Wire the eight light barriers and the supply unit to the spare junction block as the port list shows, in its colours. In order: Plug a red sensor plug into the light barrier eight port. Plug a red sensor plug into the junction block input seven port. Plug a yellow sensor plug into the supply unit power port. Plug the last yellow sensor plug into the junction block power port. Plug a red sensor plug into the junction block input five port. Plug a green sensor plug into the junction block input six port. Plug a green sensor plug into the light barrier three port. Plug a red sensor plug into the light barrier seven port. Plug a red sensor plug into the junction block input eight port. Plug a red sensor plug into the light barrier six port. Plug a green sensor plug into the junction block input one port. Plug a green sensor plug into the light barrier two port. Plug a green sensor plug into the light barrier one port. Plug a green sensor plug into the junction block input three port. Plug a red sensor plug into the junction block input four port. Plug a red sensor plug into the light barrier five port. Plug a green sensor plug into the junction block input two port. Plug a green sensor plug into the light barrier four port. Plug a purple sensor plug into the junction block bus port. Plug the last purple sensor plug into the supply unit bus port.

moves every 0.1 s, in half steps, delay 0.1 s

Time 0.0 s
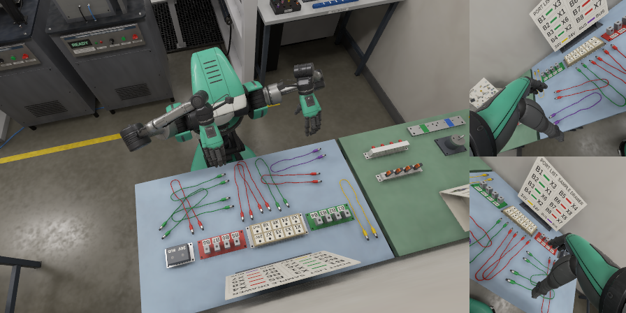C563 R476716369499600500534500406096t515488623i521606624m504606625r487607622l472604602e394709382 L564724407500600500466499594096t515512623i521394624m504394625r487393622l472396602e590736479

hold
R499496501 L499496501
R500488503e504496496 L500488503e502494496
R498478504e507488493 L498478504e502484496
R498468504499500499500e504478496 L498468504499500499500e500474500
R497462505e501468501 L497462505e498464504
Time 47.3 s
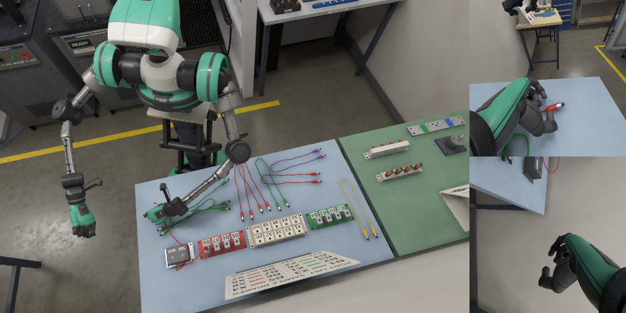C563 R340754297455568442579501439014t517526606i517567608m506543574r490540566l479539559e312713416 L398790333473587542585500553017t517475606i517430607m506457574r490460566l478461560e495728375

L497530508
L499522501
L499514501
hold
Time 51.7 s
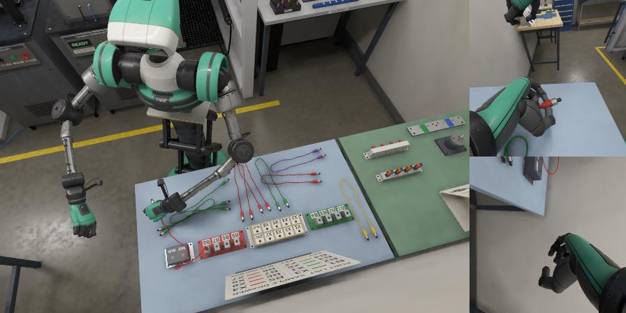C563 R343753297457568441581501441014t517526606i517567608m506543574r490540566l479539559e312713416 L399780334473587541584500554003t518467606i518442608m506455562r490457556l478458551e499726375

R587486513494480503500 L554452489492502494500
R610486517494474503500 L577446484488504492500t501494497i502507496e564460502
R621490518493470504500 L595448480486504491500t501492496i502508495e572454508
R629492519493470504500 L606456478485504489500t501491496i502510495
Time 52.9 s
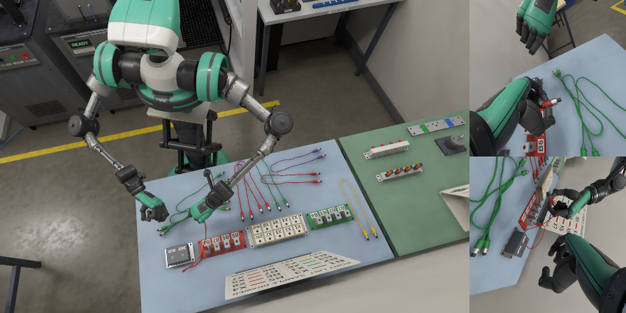C563 R419750308499556417600500499014t517526606i517567608m506543574r490540566l479539559e332721401 L462761319498600502588501548003t518466606i518442608m506455562r490457556l478458551e537700391

R625500520492470500500 L615494472467504481500t502491496i502510495
R615502518493472498500 L615498472464504481500t501495497i501506497
R601502514494476500500 L615502472461504481500
R573502513496482498500 L615504472459504478500
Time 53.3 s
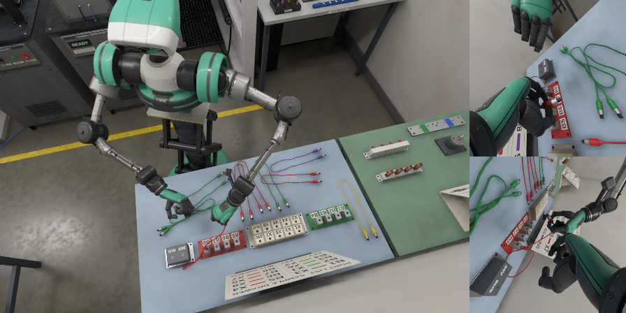C563 R444750311516551416598500519014t517526606i517567608m506543574r490540566l479539559e344720393 L486761312511597477589501545003t518466606i518442608m506455562r490457556l478458551e544690401

R545500508496488498500 L614508471459504478500
R520500504 L611514471456504478500
R507498502500498500500 L605520470456504478500
L579520477463502482500t501494497
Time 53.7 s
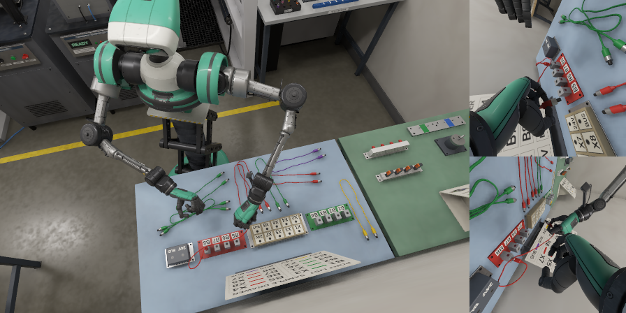C563 R450750313520550416597500524014t517526606i517567608m506543574r490540566l479539559e347719391 L509763305524582448590500543003t518466606i518442608m506455562r490457556l478458551e547683407

L552518483474502489500
L540516485481500490500t501493497i502508496
L536516486481500490500t500495498i501507497
L533516486481502490500
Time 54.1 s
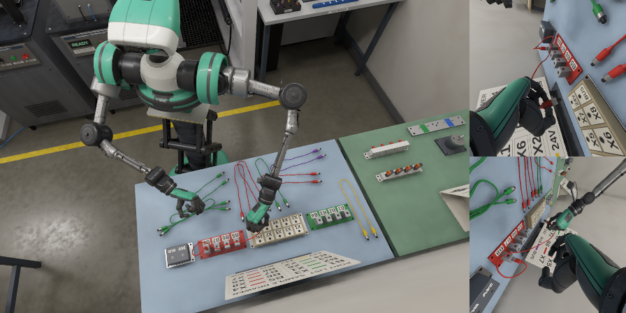C563 R451750313521550416597500524014t517526606i517567608m506543574r490540566l479539559e347719391 L519766301530570435591500542003t518466606i519442608m506455562r490457556l478458551e547684407

L538524482478504490500
L548536476470504487500
L548540476468502485500
L536534481475500487500t501494497i501507496
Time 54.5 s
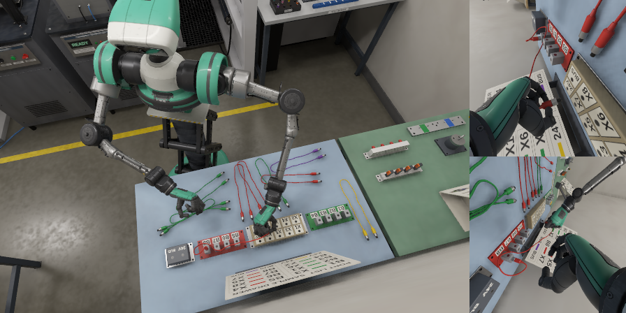C563 R450750313521550416597500524014t517526606i517567608m506543574r490540566l479539559e347719391 L528772296534553423591500541003t518467606i518442608m506455562r490457556l478458551e546691405

L519520488485500492500t501491496i502509495
Lt500493497i501508496
Li501507497
hold
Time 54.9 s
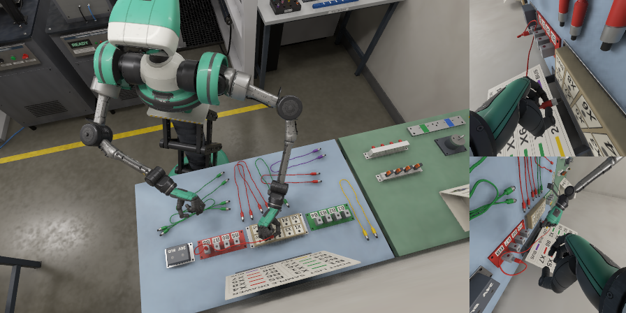C563 R450750313521550416597500524014t517526606i517567608m506543574r490540566l479539559e347719391 L531774294536547419591500540003t517467606i518442608m506455562r490457556l478458551e545694404

Lt501494497
hold
L501504499500500503500
L500510497497500505500
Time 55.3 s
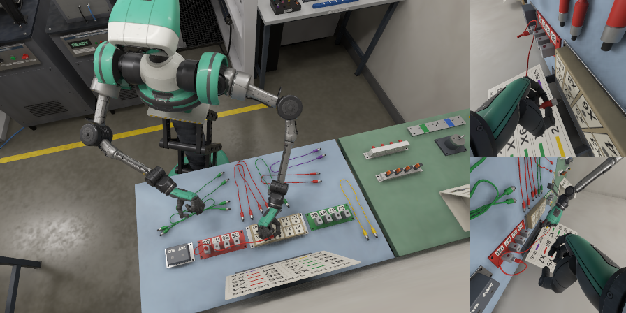C563 R450750313520550416597500524014t517526606i517567608m506543574r490540566l479539559e347719391 L531775294536547419591500541003t518467606i518442608m506455562r490457556l478458551e545694404

L497514497497500508500
L499514499497500508500
L500510500495500507500
L500508500
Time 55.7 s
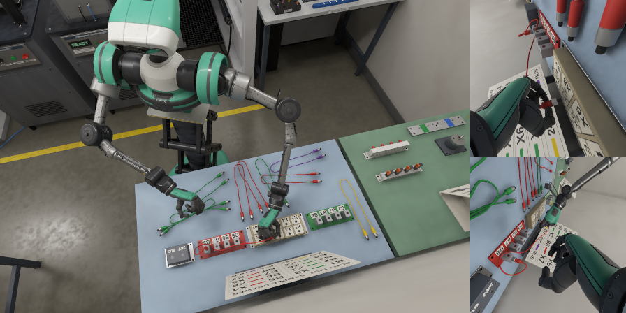C563 R450750313521550416597500524014t517526606i517567608m506543574r490540566l479539559e347719391 L531777294533547418591507540003t518467606i518442608m506455562r490457556l478458551e544698403

L499506501
L500506500
L499506501
L498504504
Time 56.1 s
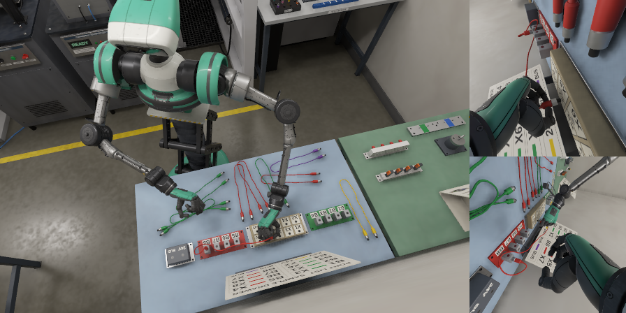C563 R450750313521550416597500524014t517526606i517567608m506543574r490540566l479539559e347719391 L531779294533546418591507540003t517466606i518442608m506455562r490457556l478458551e543699403

L498504507t501493497
L498504507t501491496i502509495
L498506507t501490495i502510494
L500510506t502489495i503512494e499498496
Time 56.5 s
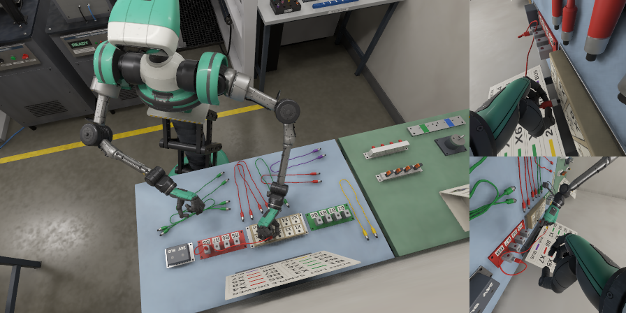C563 R450750313521550416597500524014t517526606i517567608m506543574r490540566l479539559e347719391 L530779295533546418591507540003t517466606i518442608m506455562r490457556l478458551e544699403

Lt502488494i502513493
L501508501t503487493i502514492
L504508504503500500500i496513492
hold
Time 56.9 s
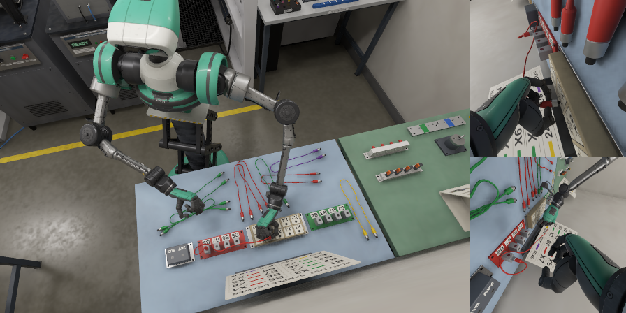C563 R450750312521550416597500524014t517526606i517567608m506543574r490540566l479539559e347719391 L530780295533546418591507540002t515466606i519443608m506455562r490457556l478458551e543698403

Li502514492
hold
hold
L501500501500500500500t504481489i504519487m500500501
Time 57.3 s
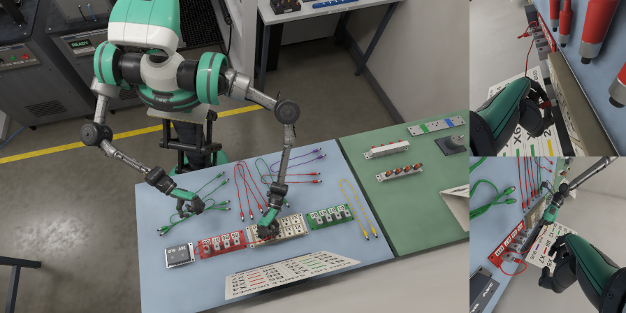C563 R450750313521550416597500524014t517526606i517567608m506543574r490540566l479539559e347719391 L530780295533547418591508540002t516465606i518442608m506455562r490457556l478458551e543698403

L501498499500500503500t505479487i505521485
Lt504480489i504520487
L501500499497500503500t503485492i503516490m500500499r499500499
L501506501499500501500t503489495i502512493m500500498r499499499
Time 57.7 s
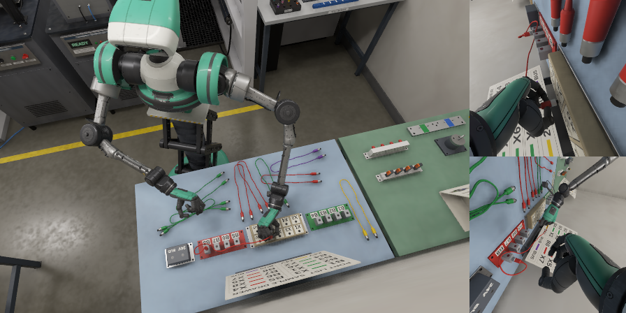C563 R450750313521550416597500524014t517526606i517567608m506543574r490540566l479539559e347719391 L530780295532547417591509540002t516465606i519442608m506455563r490457556l478458551e543699402

L501512504t503490496i502511494m500500499
L501518504t503488494i502513492
L501524504t504485493i503516491
L503532506t504483491i500517489
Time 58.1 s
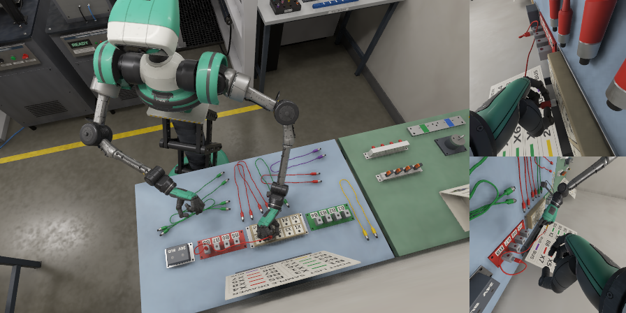C563 R450750313521550416597500524014t517526606i517567608m506543574r490540566l479539559e347719391 L530781295531546417591510540001t514465605i523442608m506455562r489456555l478458550e543700402

L504536507t506482490i500519487m500500501r500501500
Lt507480489i503521486
L504520504t507479488i504522485
L503510503
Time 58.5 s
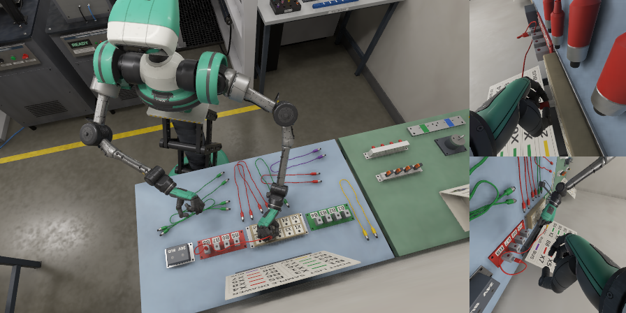C563 R450750313521550416597500524014t517526606i517567608m506543574r490540566l479539559e347719391 L530782295531546417591511540001t512464605i519442608m506455563r490457556l478458550e542701402

L501502501
L503496500
L503492500
L503492500
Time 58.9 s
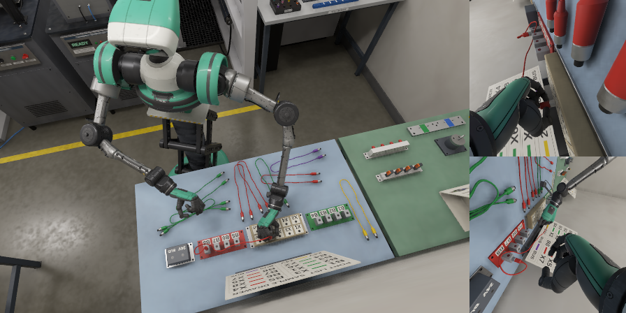C563 R451751312520550416597500524014t517526606i517567608m506543574r490540566l479539559e347719391 L530782295531547418591510540001t514465605i519442608m506455563r490457555l478458550e543700402

hold
hold
L503494500500500494500t505481489i503519487m500500501r500500501l500500501
L503496500503500489500t504491496i501508494m500501505r501502503l501502503
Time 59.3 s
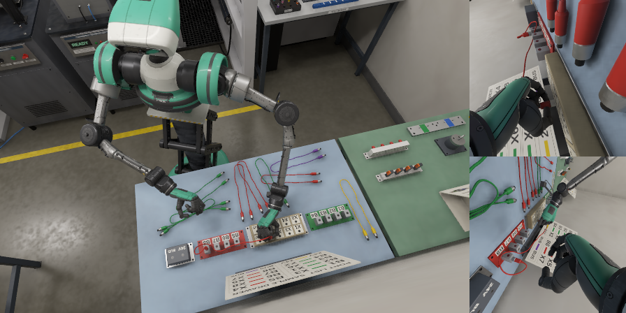C563 R450750312521550416597500524014t517526606i517567608m506543574r490540566l479539559e347719391 L530782295532547418591508540001t514465605i519442608m506455563r490457556l478458551e543700402

L500496500505500488500t503504501i499495499m500500506r500502506l501502506
L500496500506500489500t502508500i498491499m500502508r500502509
Lt502509501i498490500m500501507r500501508l500501503
L500496500500500497500r500500506l500500502
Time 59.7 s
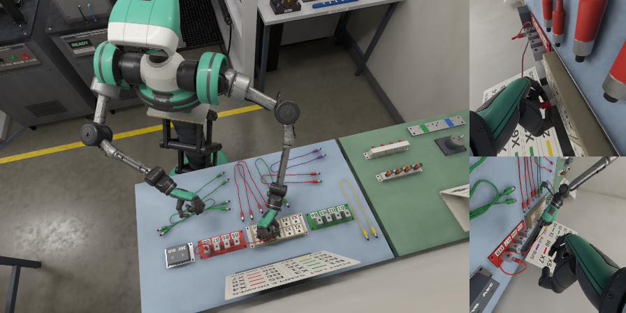C563 R451750313521550416597500524014t517526606i517567608m506543574r490540566l479539559e347719391 L531781295536547419591500541012t517472606i517434607m506457572r490460564l479460556e543699403

L500488500i500498500r500500504l500500502
L500476500500500500500t500500499i500501500
L497458505504500502500t500499500l500500502
L492440515508500503500
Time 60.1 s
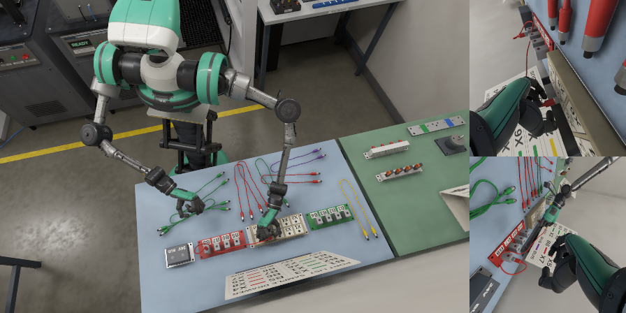C563 R450750312520550416597500524014t517526606i517567608m506543574r490540566l479539559e347719391 L530777295535548420591500540015t517474606i517432608m506457574r490460568l478460559e545695404

L485426535515500508500r500500499
L477422555522500510500r500500498l501501500
L469432573525500510500
L464448580522500510500
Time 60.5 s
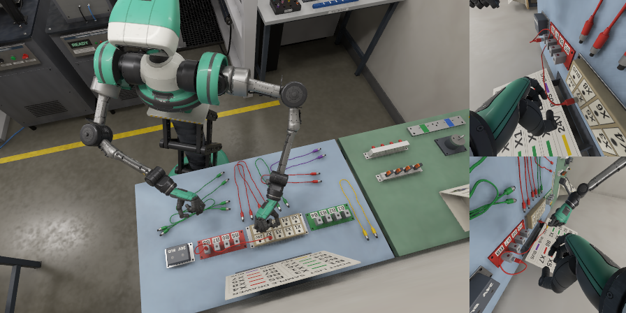C563 R450750313520550416597500524014t517526606i517567608m506543574r490540566l479539559e347719391 L526762306533560427591500541014t517473607i517432608m506457574r490460567l479461559e548676411

L467468568518500508500
L478484547514500506500
L489494523
L495500507
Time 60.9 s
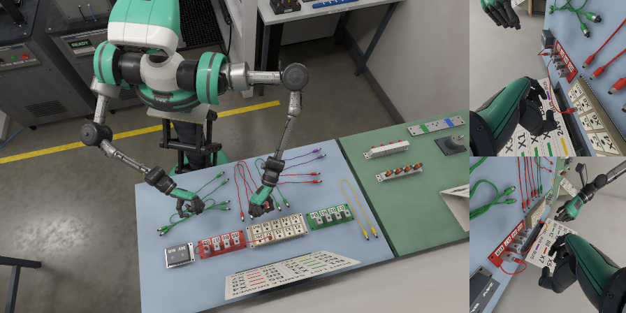C563 R450750313521550416597500524014t517526606i517567608m506543574r490540566l479539559e347719391 L521758317530568433591500541014t517473607i517432608m506457574r490460567l479461559e548666416

hold
hold
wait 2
L499498501
hold
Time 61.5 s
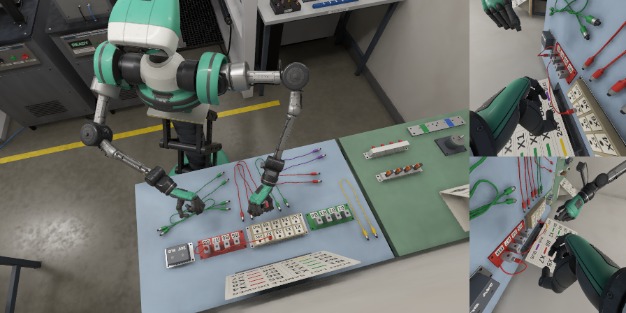C563 R450750313521550416597500524014t517526606i517567608m506543574r490540566l479539559e347719391 L521758317530568433591500541014t517473607i517432608m506457574r490460567l479461559e548667416

hold
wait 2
B499503500
B497508500
B494512500
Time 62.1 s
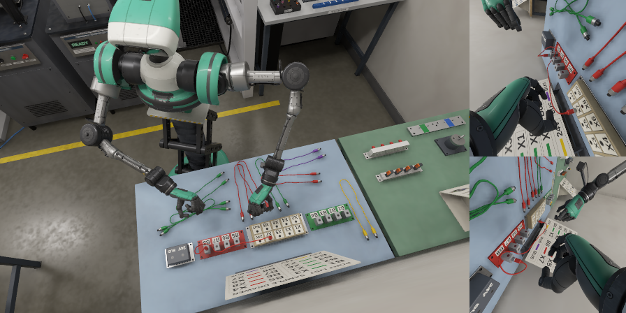C563 R451750313521550416597500524014t517526606i517567608m506543574r490540566l479539559e348719391 L521758317530568433591500541014t517473607i517432608m506457574r490460567l479461559e550666416

B492516500
L504500502 B491520500
B490524500
B488527500
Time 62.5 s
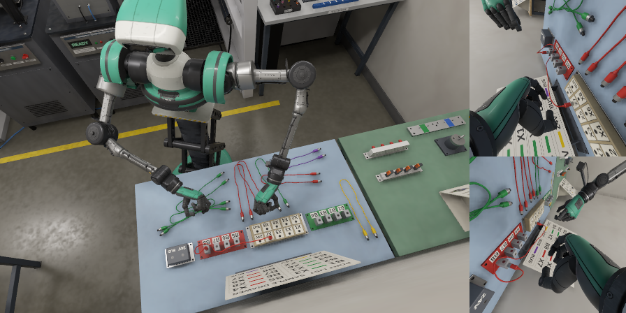C563 R459750315521550416597500524014t517526606i517567608m506543574r490540566l479539559e357719393 L529758319530568433591500541014t517473607i517432608m506457574r490460567l479461559e558666418

B486530500
B484533500
B483536500
B482539500
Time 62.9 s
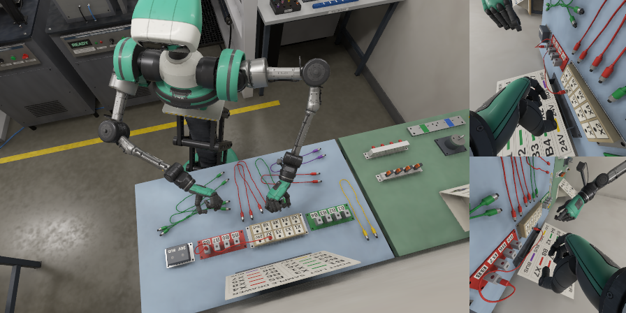C563 R472750318521550416597500524014t517526606i517567608m506543574r490540566l479539559e371719397 L543758322530568433591500541014t517473607i517432608m506457574r490460567l479461559e572666421

B482541500
B481542500
B480544501
B480545501
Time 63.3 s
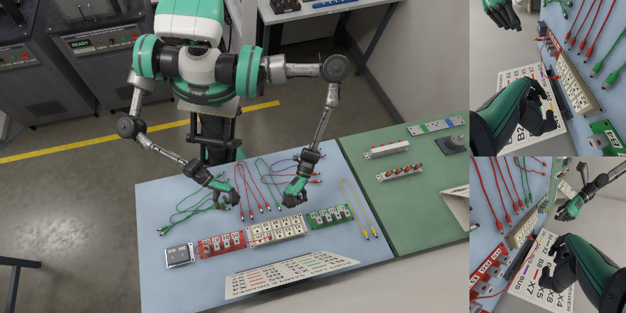C563 R491751322521550416597500524014t517526606i517567608m506543574r490540566l479539559e390719401 L561758326530568433591500541014t517473607i517432608m506457574r490460567l479461559e591666426

B480545500
B479545500
B479545500
B480544500
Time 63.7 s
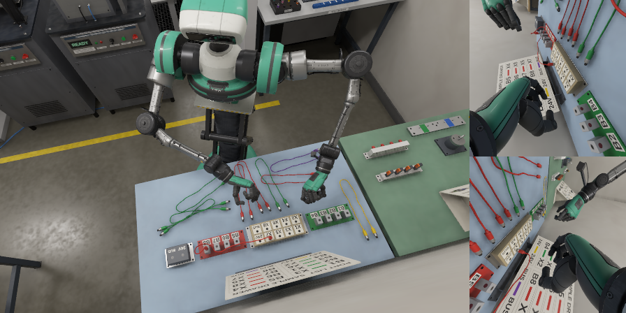C563 R511750327521550416597500524014t517526606i517567608m506543574r490540566l479539559e410719406 L582758331530568433591500541014t517473607i517432608m506457574r490460567l479461559e611666431

B481543500
B481542500
B482540500
B483537500
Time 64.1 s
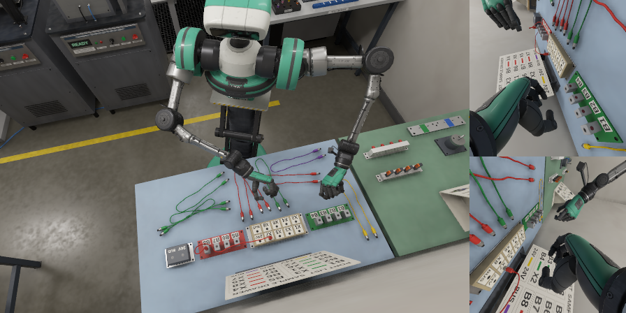C563 R530750331521550416597500524014t517526606i517567608m506543574r490540566l479539559e429719410 L601758336530568433591500541014t517473607i517432608m506457574r490460567l479461559e630666435

B484535501
B485532501
B487529500
B488525500
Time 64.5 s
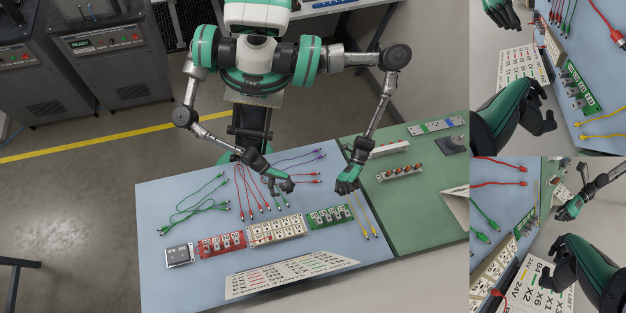C563 R546750335521550416597500524014t517526606i517567608m506543574r490540566l479539559e443719413 L616758339530568433591500541014t517473607i517432608m506457574r490460567l479461559e644666438

B490522500
B492518500
B494514500
B495510500
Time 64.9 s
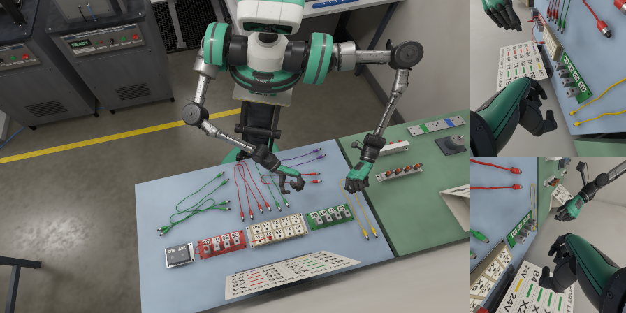C563 R555750337521550416597500524014t517526606i517567608m506543574r490540566l479539559e451719415 L625758342530568433591500541014t517473607i517432608m506457574r490460567l479461559e653666440

B497506500
hold
hold
hold
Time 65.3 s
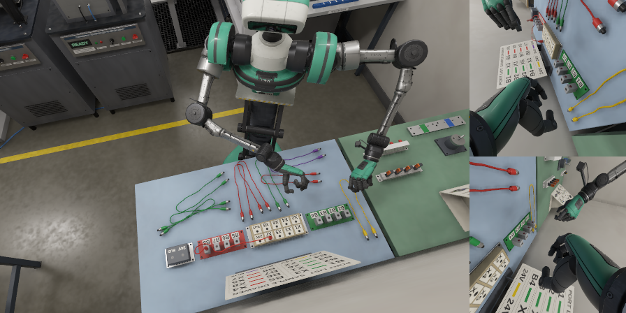C563 R557750338521550416597500524014t517526606i517567608m506543574r490540566l479539559e453719416 L627758342530568433591500541014t517473607i517432608m506457574r490460567l479461559e654666441

hold
hold
hold
hold
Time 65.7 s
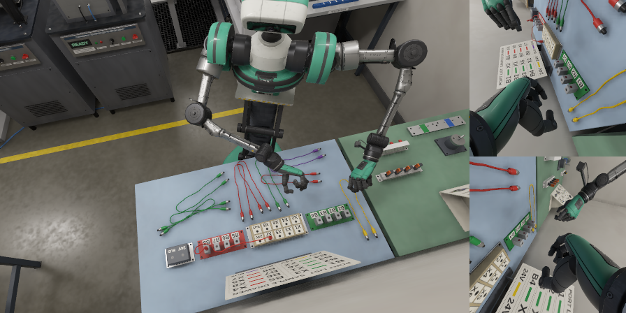C563 R557750338521550416597500524014t517526606i517567608m506543574r490540566l479539559e453719416 L627758342530568433591500541014t517473607i517432608m506457574r490460567l479461559e654666441

L499500501501500501500
L497502503503498503500
L497504503507496505500
L497508505509494508500
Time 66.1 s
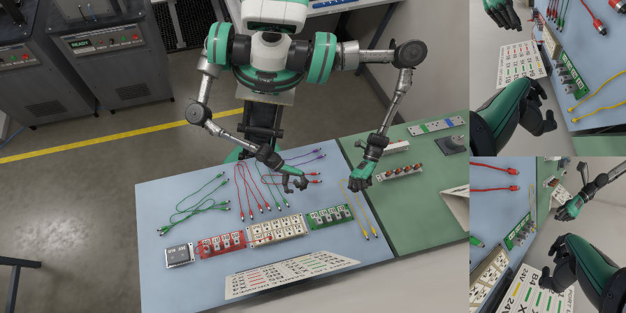C563 R557750338521550416597500524014t517526606i517567608m506543574r490540566l479539559e453719416 L627759342529569434591501542014t517473607i517432608m506457574r490460567l479461559e654667441

L498510507512492511500
L498512510516490512500
L497514511518488514500
L498516513519484515500
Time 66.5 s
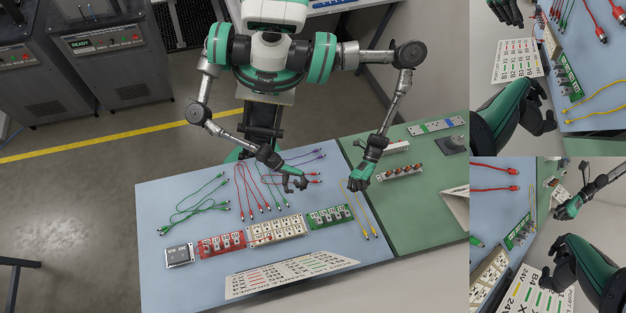C563 R557750338521550416597500524014t517526606i517567608m506543574r490540566l479539559e453719416 L626761344528578444588503548014t517473607i517432608m506457574r490460567l479461559e654667440

L499516511523480517500e501512499
L501516513526476517500e503512503
L505516514525472516500
L511518515526468514500
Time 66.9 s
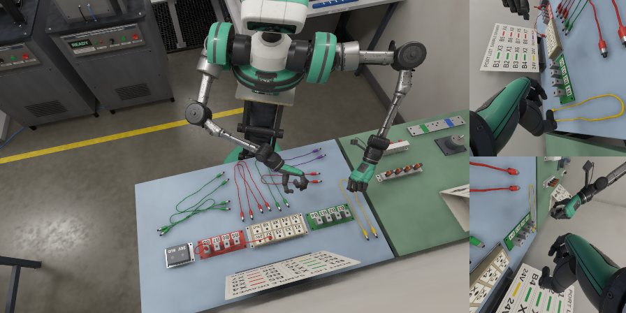C563 R557751338521550416597500524014t517526606i517567608m506543574r490540566l479539559e453720416 L626765348525589461579504561014t517473607i517432608m506457574r490460567l479461559e654669441

L512514511526462514500
L516514509523458514500
L521510505521454511500
L525508501519448510500
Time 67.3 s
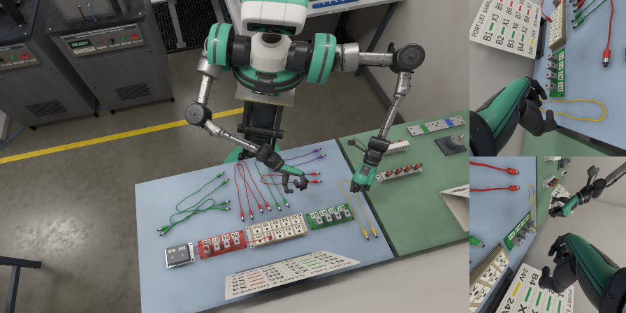C563 R557750337521550416597500524014t517526606i517567608m506543574r490540566l479539559e453720415 L629769351523596484560499580014t517473607i517432608m506457574r490460567l479461559e655672441

L528506499516444509500
L530502495511438509500
L530500489507434510500
L528500483504428513500
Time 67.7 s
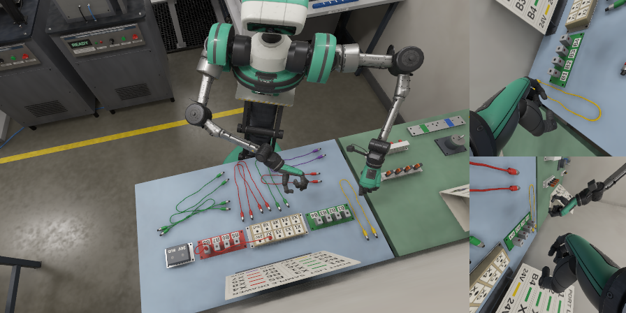C563 R557750338521550416597500524014t517526606i517567608m506543574r490540566l479539559e453720415 L635770351518598503522493597014t517473607i517432608m506457574r490460567l479461559e655675439

L525500477499424514500
L520500474495422515500
L516498470493420517500
L513494467491418516500
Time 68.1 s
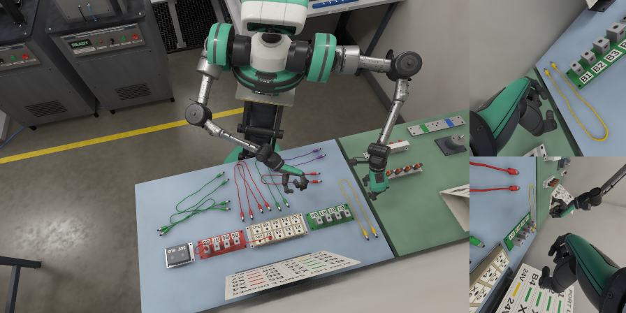C563 R557750338521550416597500524014t517526606i517567608m506543574r490540566l479539559e453720415 L640770347504600509469493595014t517473607i517432608m506457574r490460567l479461559e654680436

L512492465486420515500
L512488465481422512500
L510484467480426510500e490520468
L512480468478430509500e489516467
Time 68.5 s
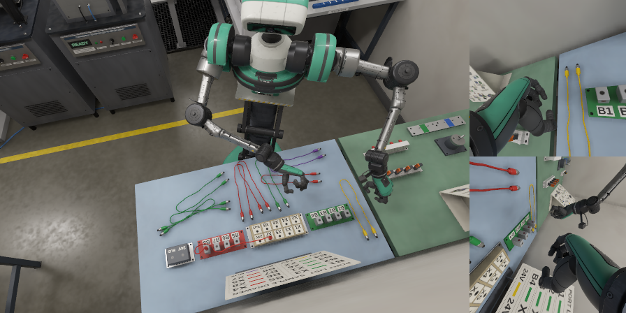C563 R557750338521550416597500524014t517526606i517567608m506543574r490540566l479539559e453719416 L642769339491600496423496564014t517473607i517432608m506457574r490460567l479461559e653685430

L513474467476434506500e488510468
L512476471476438503500e489514472
L513470472474444501500e487510471
L511472477474450501500
